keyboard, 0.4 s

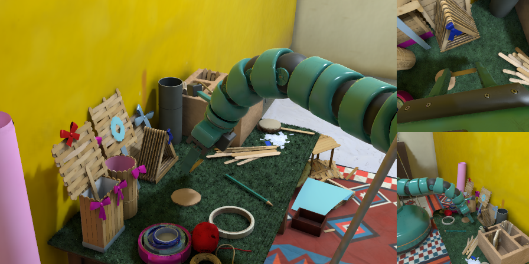R 11 603 980, -37 90 23, 51 -1 86, 57. Camera 659, 1 48 88, 100 -3 0

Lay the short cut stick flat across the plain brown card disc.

> a14 f8 s49 e12 x10
